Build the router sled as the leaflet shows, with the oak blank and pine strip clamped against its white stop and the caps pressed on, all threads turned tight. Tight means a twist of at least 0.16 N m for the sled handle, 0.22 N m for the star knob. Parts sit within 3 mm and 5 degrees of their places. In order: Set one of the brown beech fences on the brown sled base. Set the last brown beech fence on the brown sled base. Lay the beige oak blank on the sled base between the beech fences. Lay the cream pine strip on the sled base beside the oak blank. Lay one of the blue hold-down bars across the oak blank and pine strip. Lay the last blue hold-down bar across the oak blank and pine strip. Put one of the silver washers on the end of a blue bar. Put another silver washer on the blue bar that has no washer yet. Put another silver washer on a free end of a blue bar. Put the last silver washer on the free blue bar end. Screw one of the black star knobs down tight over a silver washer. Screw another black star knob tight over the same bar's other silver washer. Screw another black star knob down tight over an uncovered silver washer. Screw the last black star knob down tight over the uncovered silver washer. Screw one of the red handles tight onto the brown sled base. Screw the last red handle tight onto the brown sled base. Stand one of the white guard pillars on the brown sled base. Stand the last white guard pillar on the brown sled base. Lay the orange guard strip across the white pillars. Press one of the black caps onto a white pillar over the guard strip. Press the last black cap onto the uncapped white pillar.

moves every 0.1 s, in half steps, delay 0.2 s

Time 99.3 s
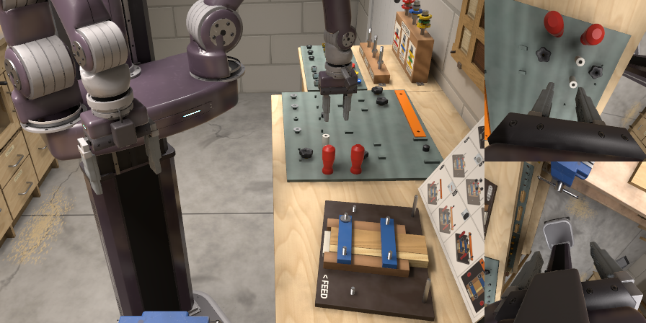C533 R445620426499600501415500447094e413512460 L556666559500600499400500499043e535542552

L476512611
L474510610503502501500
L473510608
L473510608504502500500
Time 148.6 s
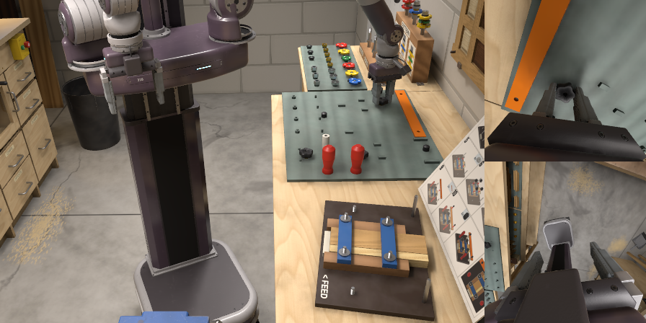C533 R437621496499600501408499462094e410514536 L607689622499600500403499474035e562579609

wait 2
L497488499
L497478499
L497466495
L493456488
L485452469
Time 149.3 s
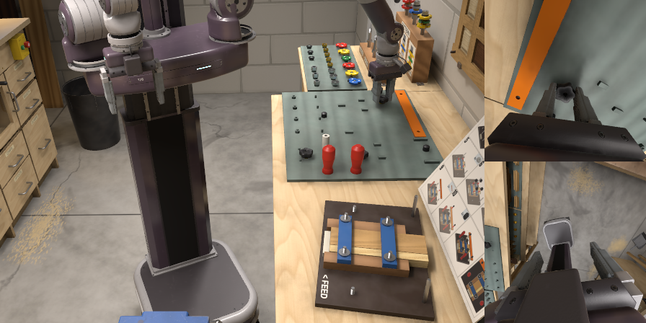C533 R437621496499600501408499462094e410514536 L607686622500600500403500474035e562575609

L478458448
L470468425
L465476407498502501500
L461480400
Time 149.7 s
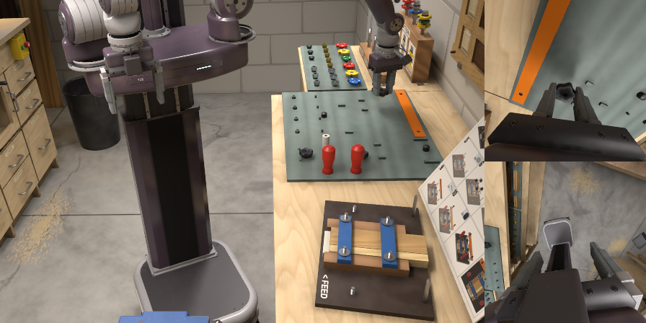C533 R437621496499600501408499462094e410514536 L604677614500600500403500474035e560564602

L460482399
L460482399
L459482400498502501500
L459482400
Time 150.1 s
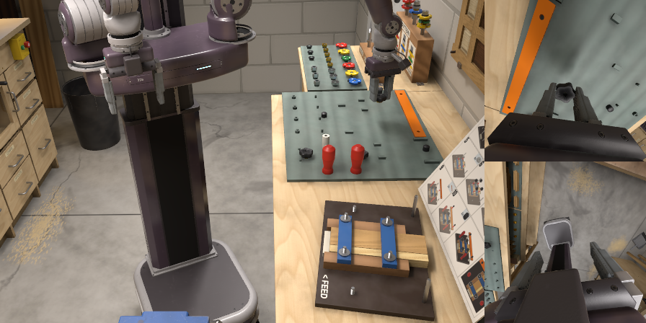C533 R437621496499600501408499462094e410514536 L596673592500600500403500475035e557555589

L460482399
L460482399
L460482399497502499500
L461482400
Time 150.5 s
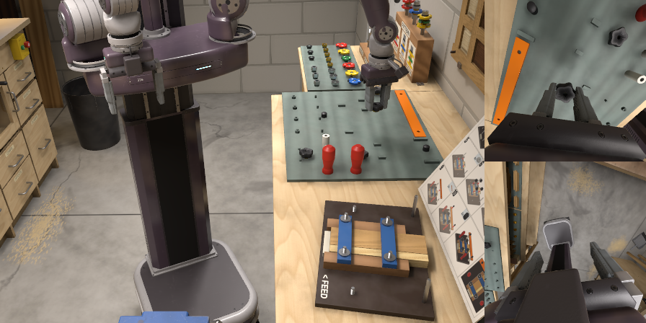C533 R437621496499600501408499462094e410514536 L587669571500600500403500476035e553550574

L460482399498502501500
L459482400
L460482399
L460486399
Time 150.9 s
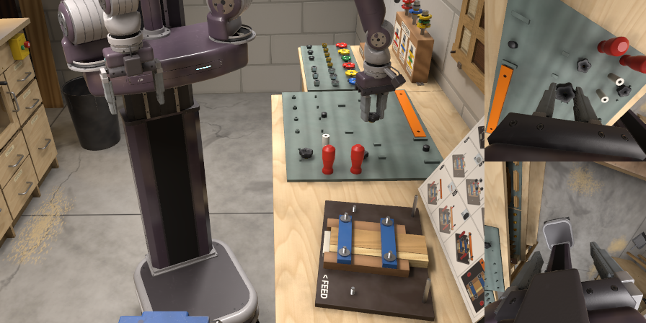C533 R437621496499600501408499462094e410514536 L579665549500600500403500477035e546547560

L459490400498502501500
L459492400
L459496397
L459502397
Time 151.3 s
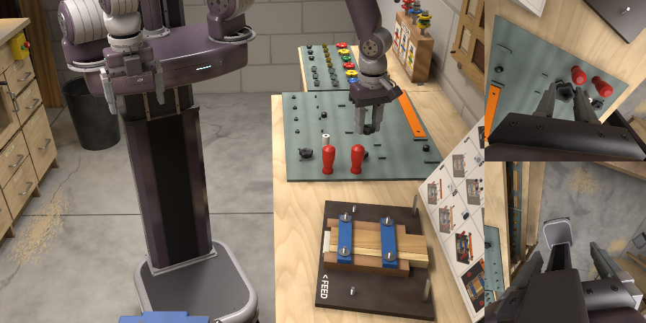C533 R437621496499600501408499462094e410514536 L571663527500600501402500478035e539547548

L460504399498502501500
L460508401
L460510399
L460512399
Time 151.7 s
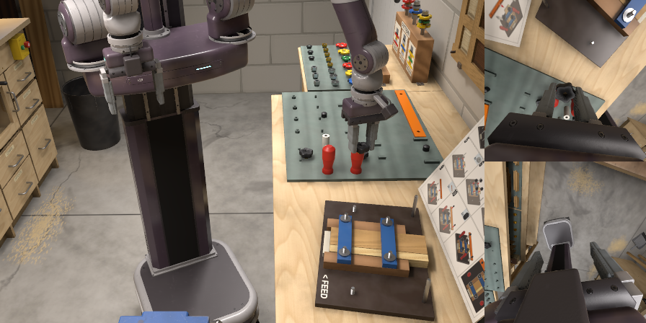C533 R437621496499600501408499462094e410514536 L562664505499600501402500479035e533552535

L460512399497502499500
L461512403
L462514407
L467518420
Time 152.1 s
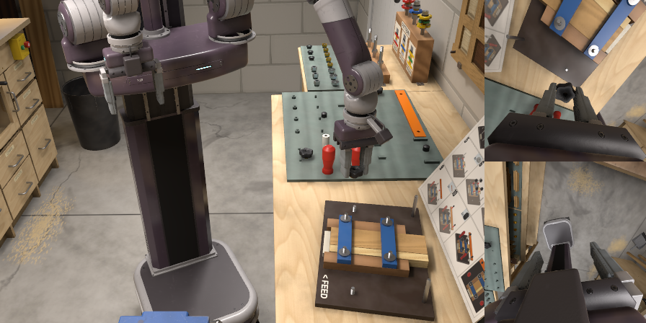C533 R437621496499600501408499462094e410514536 L554667483500600501402500480035e527562524

L476520440498502501500
L485518465
L494514485
L498508496
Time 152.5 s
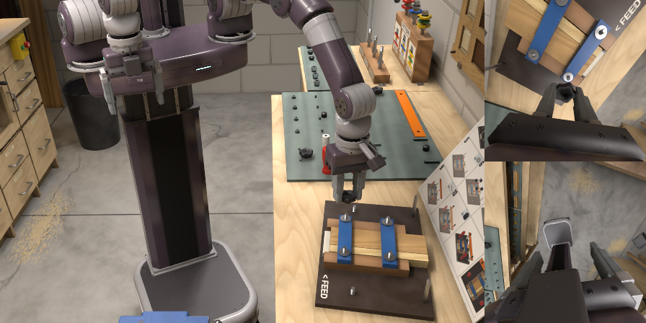C533 R437621496499600501408500462094e410514536 L548671468499600501402500480035e523573517

hold
L498498501
hold
hold
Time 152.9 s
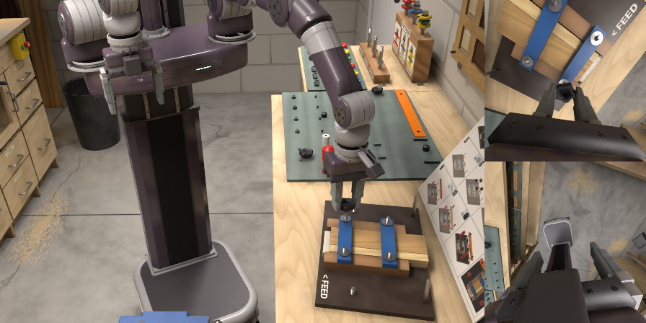C533 R437621496499600501408500462094e410514536 L548672467499600500402499480035e523574517

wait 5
L500498504
hold
hold
hold
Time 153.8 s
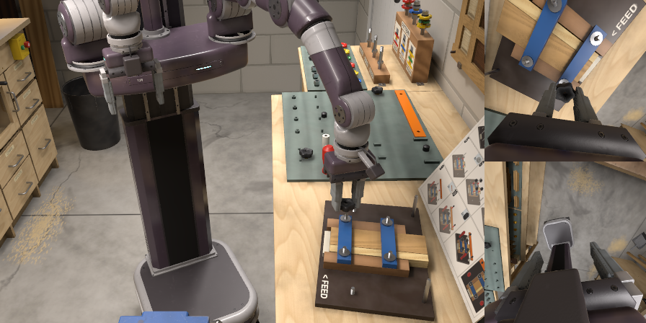C533 R437621496499600501408500462094e410514536 L548673467499600500402499480035e523574517

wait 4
L499502503
L499506503502500499500
L501508502
L500510500
L499514503
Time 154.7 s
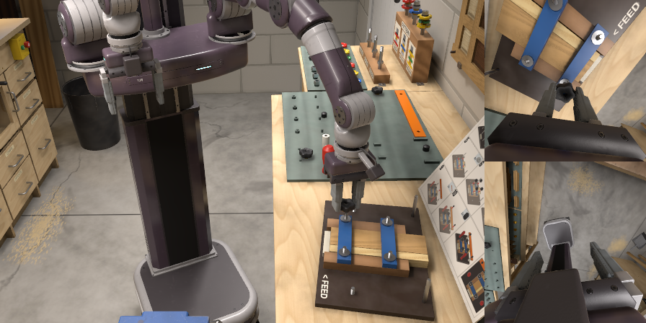C533 R437621496499600501408500462094e410514536 L548674467500600501402500480035e523576517

L499512503
L499508503
L498504501
hold
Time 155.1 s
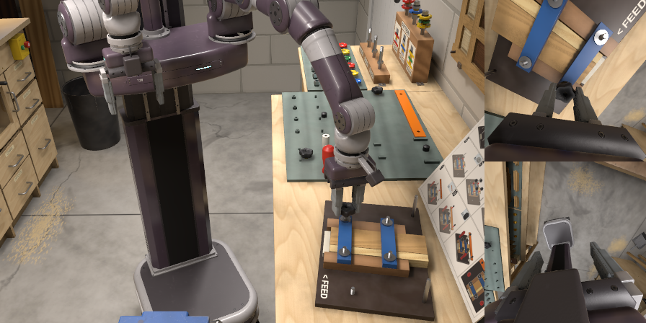C533 R437621496499600501408500462094e410514536 L548677467500600501402500480035e524578517

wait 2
L499498503
L499502503
L498504501
L498504501
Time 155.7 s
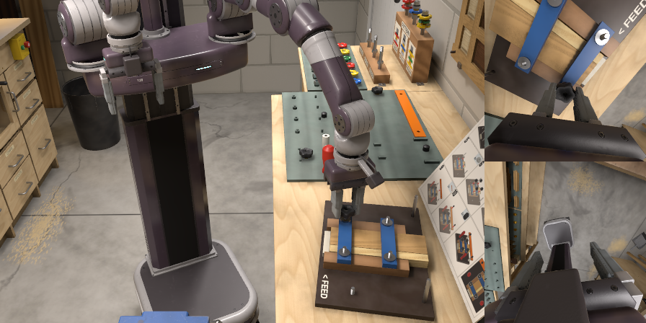C533 R437621496499600501408500462094e410514536 L548677467500600501402500480035e524579517

hold
L498502501500504500500
L498502501500528500500
L499502503500558500500
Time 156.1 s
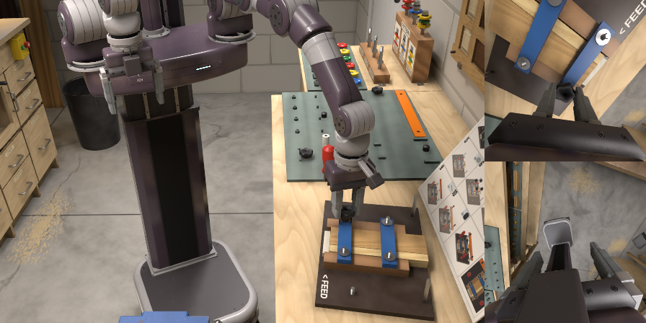C533 R437621496499600501408500462094e410514536 L548678467500600501402500481035e524579516

L499502503500588500500
L499502503500606500500
L499502503500614500500
L499502503500616500500
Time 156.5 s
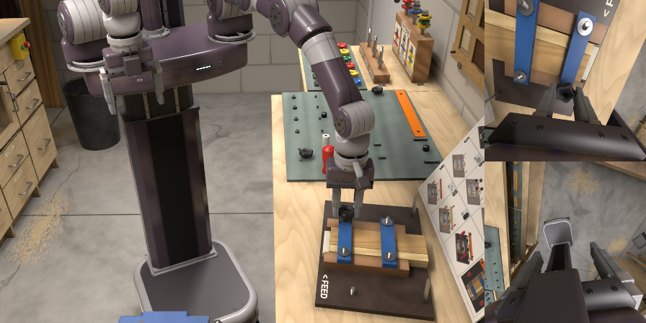C533 R437621496499600501408500462094e410514536 L548678467500600501405499531035e524579517

L499502503500616500500
L499502503500616500500
L499502503500616500500
L501502502501616502500
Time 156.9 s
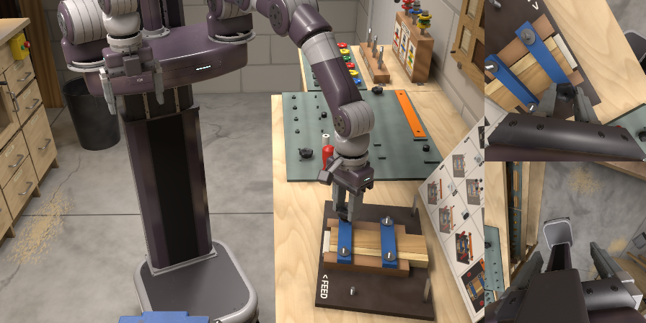C533 R437621496499600501408500462094e410514536 L548678467500600501462499592035e524579517

L500502500500616500500
L500502500500616500500
L500502500502616499500
L500502500500616500500
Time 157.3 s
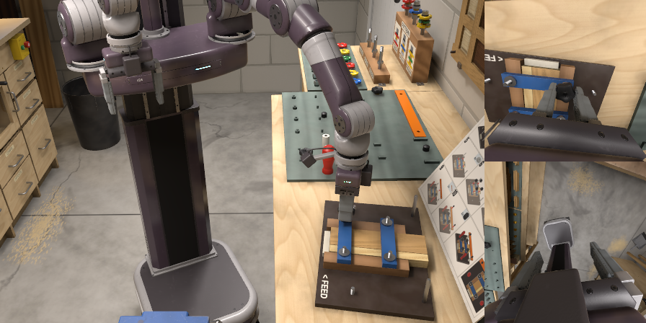C533 R437621496499600501408500462094e410514536 L548678467499600500546500589035e524579517

L500502500500616500500
L500502500502616499500
L500502500500616500500
L500502500500616500500
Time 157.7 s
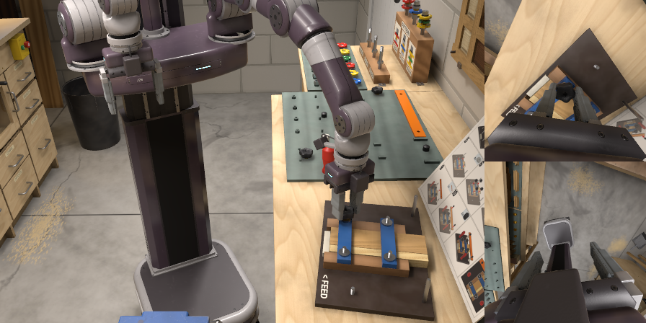C533 R437621496499600501408500462094e410514536 L548678467499600501598501522035e524580517

L498502501500616500500
L498502501500616500500
L498502501500616500500
L498502501500616500500
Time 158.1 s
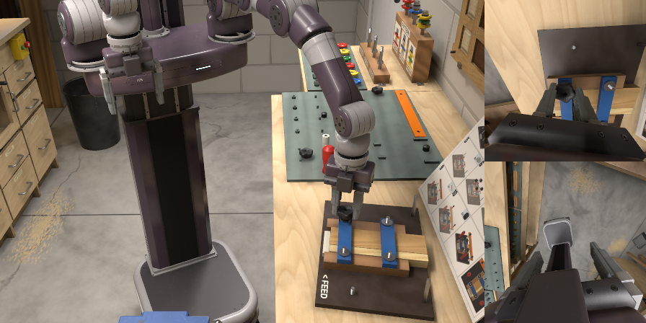C533 R437621496499600501408500462094e410514536 L548678467499600501579501439035e524580517

L498502501500618500500
L498502501500616500500
L498502501500616500500
L498502501500614500500
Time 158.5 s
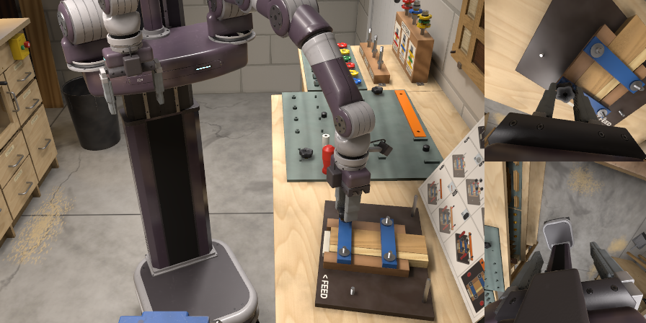C533 R437621496499600501408500462094e410514536 L548678467499600501504501400035e524580517

L498502501500598500500
L498502501500574500500
L498502501500542500500
hold
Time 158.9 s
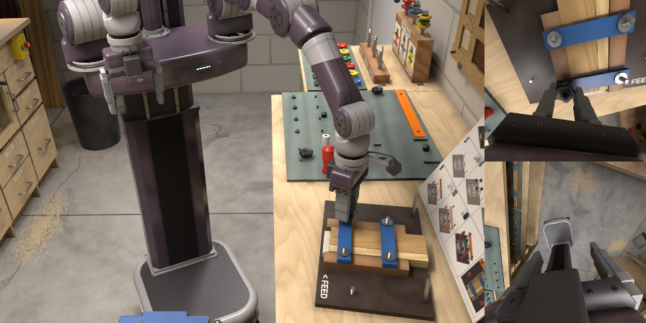C533 R437621496499600501408500462094e410514536 L548678467499600501433500425035e524580517

hold
L496502502500502500514
hold
L498502501
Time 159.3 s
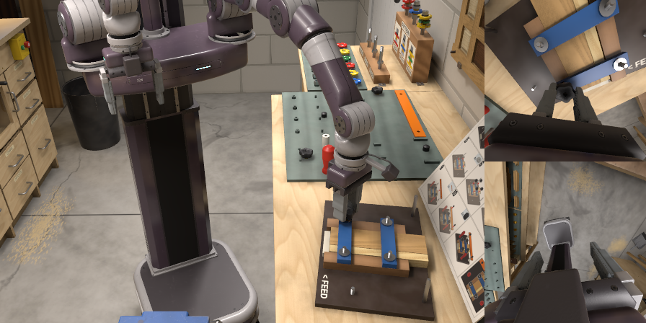C533 R437621496499600501408500462094e410514536 L548678467499600501425500434035e524580517

hold
L499496503500494500500
L499496503500470500500
L499494503500442500500
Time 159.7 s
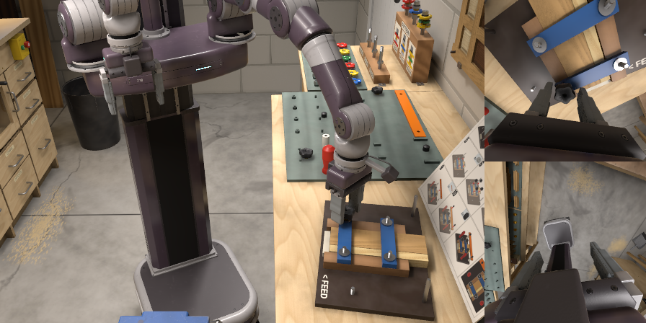C533 R437621496499600501408500462094e410514536 L548679467499600501425500434049e524580517

L499494503500416500500
L498496501499398498500
L498498501499388498500
L498498501500388500500
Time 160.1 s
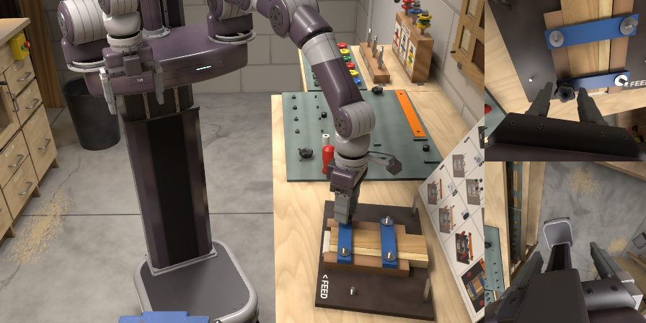C533 R437621496499600501408500462094e410514536 L548678467499600501466501406049e524579517

L499498503500388500500
L499498503500386500500
L499498503500386500500
L498498501500388500500
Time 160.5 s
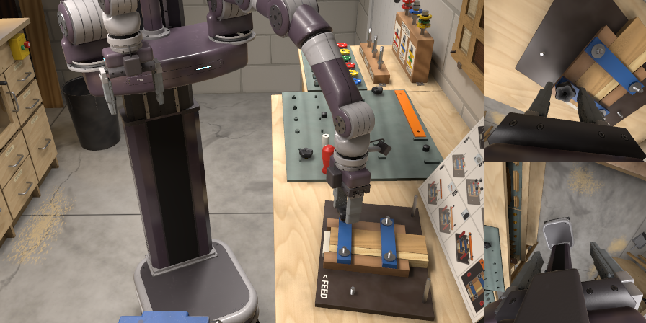C533 R437621496499600501408500462094e410514536 L548678467500600501549501413049e524579517

L498498501500388500500
L498498501500388500500
L499498503500388500500
L499498503500386500500
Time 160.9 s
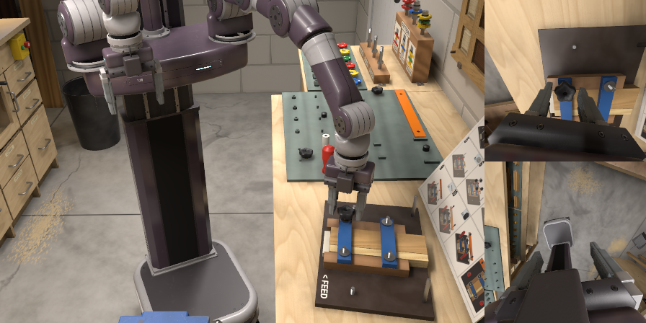C533 R437621496499600501408500462094e410514536 L548678467499600501598501480049e524580517

L499498503500386500500
L499498503500386500500
L498498501500386500500
L498498501500388500500
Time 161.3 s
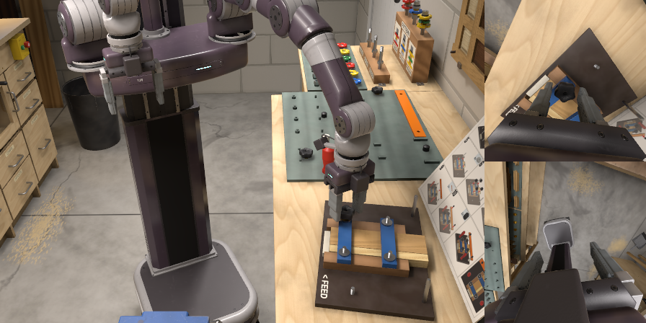C533 R437621496499600501408500462094e410514536 L548678467499600501580500561049e524580517

L497498504499388498500
L497498504499388498500
L498498501500388500500
L500498500500388500500
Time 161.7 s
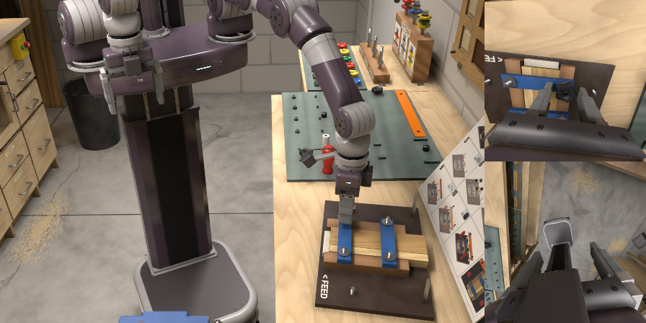C533 R437621496499600501408500462094e410514536 L548678467500600501506499600049e523579517

L499498503500386500500
L499498503499388498500
L498498501499388498500
L498498501500390500500
